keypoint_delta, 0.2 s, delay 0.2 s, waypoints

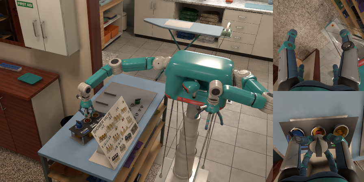R -326 1192 1491, 0 100 -1, 100 0 7, 35, tips 0 -23 122, 23 0 122, 0 25 122, -25 0 122. L 430 958 1162, 0 100 0, -92 0 39, 126, tips 0 73 123, 73 0 123, 0 -73 123, -73 0 123. Base. Camera 1348, 1 55 83, 100 -2 0

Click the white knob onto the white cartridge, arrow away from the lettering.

R500520499515500502485500502t500521489i470500483m500470484r528500484 L500500500500499501500500501r500500500 B500500500
